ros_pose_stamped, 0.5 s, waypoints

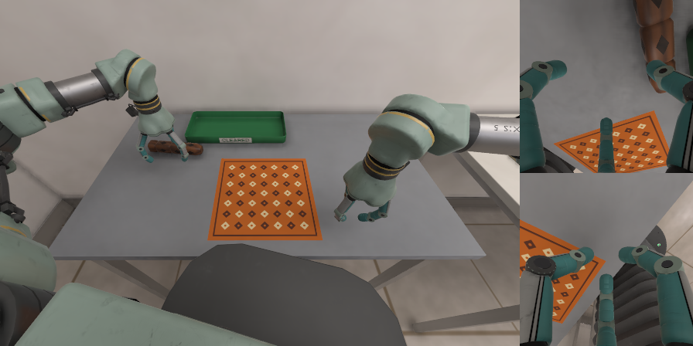R 392 -127 98, 0 0 -100, -97 -25 0, 34, tips 0 -25 147, 22 12 147, -22 12 147. L 489 407 81, 0 0 -100, 96 29 0, 99, tips 0 58 147, 50 -29 147, -50 -29 147. Camera 101 20 519, 64 16 -76, 24 -97 0
right_pose: {position: {x: 0.3923, y: -0.1268, z: 0.0985}, orientation: {x: 0.790, y: -0.613, z: 0.002, w: 0.001}}
right_gripper: {position: 0.0340}
right_thumb: {thumb_x: 0.0000, thumb_y: -0.0252, thumb_z: 0.1469}
right_index: {index_x: 0.0216, index_y: 0.0124, index_z: 0.1468}
right_middle: {middle_x: -0.0216, middle_y: 0.0124, middle_z: 0.1468}
left_pose: {position: {x: 0.4894, y: 0.4067, z: 0.0807}, orientation: {x: -0.597, y: -0.803, z: 0.000, w: 0.002}}
left_gripper: {position: 0.0993}
left_thumb: {thumb_x: 0.0000, thumb_y: 0.0580, thumb_z: 0.1468}
left_index: {index_x: 0.0498, index_y: -0.0288, index_z: 0.1467}
left_middle: {middle_x: -0.0498, middle_y: -0.0287, middle_z: 0.1467}

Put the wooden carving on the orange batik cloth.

right_pose: {position: {x: 0.3923, y: -0.1268, z: 0.0984}, orientation: {x: 0.790, y: -0.613, z: 0.002, w: 0.001}}
right_gripper: {position: 0.0342}
right_thumb: {thumb_x: 0.0000, thumb_y: -0.0254, thumb_z: 0.1461}
right_index: {index_x: 0.0220, index_y: 0.0125, index_z: 0.1470}
right_middle: {middle_x: -0.0220, middle_y: 0.0125, middle_z: 0.1470}
left_pose: {position: {x: 0.5536, y: 0.4552, z: 0.0809}, orientation: {x: -0.657, y: -0.754, z: -0.001, w: -0.003}}
left_gripper: {position: 0.0997}
left_thumb: {thumb_x: 0.0000, thumb_y: 0.0578, thumb_z: 0.1461}
left_index: {index_x: 0.0502, index_y: -0.0289, index_z: 0.1467}
left_middle: {middle_x: -0.0502, middle_y: -0.0289, middle_z: 0.1467}
